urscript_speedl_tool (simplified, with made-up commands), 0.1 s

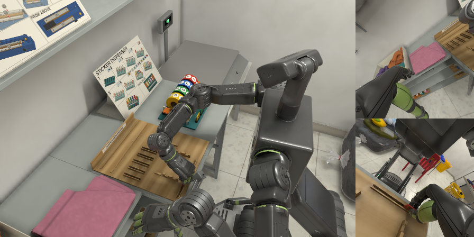R 32 968 682, 0 100 0, 93 0 -38, 1, tips 15 37 125, 24 54 125, 7 53 126, -10 40 62, -21 39 56. L -49 772 377, 1 100 0, 95 -1 -31, 96, tips 15 12 123, 21 -106 124, 4 -106 125, -13 -107 122, -28 -104 102. Base. Camera 1792, 0 68 73, 100 0 0

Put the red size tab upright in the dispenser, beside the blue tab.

right: speedl(in_tool([0.041, -0.005, -0.106, 0.00, 0.00, 0.00]), a=5)
right: rq_move(255)
right: set_thumb([0.000, 0.000, 0.000])
right: set_index([0.000, 0.000, 0.000])
right: set_middle([0.000, 0.000, 0.000])
right: set_ring([0.001, 0.009, -0.015])
right: set_little([-0.002, 0.011, -0.006])
left: speedl(in_tool([-0.003, 0.000, 0.001, 0.00, 0.00, 0.00]), a=5)
left: rq_move(0)
left: set_thumb([0.000, 0.000, 0.000])
left: set_index([0.000, 0.000, 0.000])
left: set_middle([0.000, 0.000, 0.000])
left: set_ring([0.000, 0.000, 0.000])
left: set_little([0.000, 0.000, 0.000])
set_base([0.000, 0.000, 0.00])
